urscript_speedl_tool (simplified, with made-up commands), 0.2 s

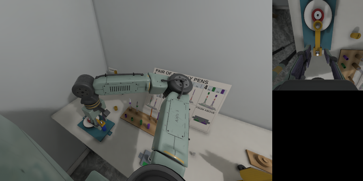R -191 450 269, 0 100 0, 48 0 88, 41. Base. Camera 1345, 0 64 77, 100 0 0

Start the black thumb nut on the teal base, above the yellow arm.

speedl(in_tool([-0.001, 0.001, -0.091, 0.00, 0.00, -0.02]), a=5)
rq_move(167)
set_base([0.000, 0.000, 0.00])
